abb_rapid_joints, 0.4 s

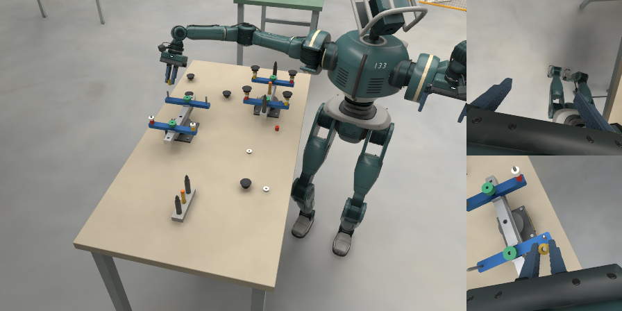R joints 92 94 -83 49 106 -77 130, 347 -761 177, 50 2 -87, 6 -100 1, 17. L joints 3 123 30 120 -45 97 -139, 289 300 344, 0 0 -100, 0 -100 0, 110. Torso joints 406. Base. Camera 1501 198 1065, -65 -36 -67, -49 87 1
T_ROB_R: MoveAbsJ [91.9,94.0,-82.5,49.0,106.2,-76.9,129.5], vmax, fine, tool0;
T_ROB_R: g_MoveTo 16.6;
T_ROB_L: MoveAbsJ [3.4,123.0,29.5,120.0,-44.9,97.4,-138.9], vmax, fine, tool0;
T_ROB_L: g_MoveTo 110.0;
Set_torso [405.9];
Set_base [0.0,0.0,0.0];

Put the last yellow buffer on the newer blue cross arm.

T_ROB_R: MoveAbsJ [91.5,93.6,-82.7,49.1,106.3,-76.2,130.3], vmax, fine, tool0;
T_ROB_R: g_MoveTo 0.0;
T_ROB_L: MoveAbsJ [3.3,123.0,29.5,120.0,-44.9,97.4,-138.9], vmax, fine, tool0;
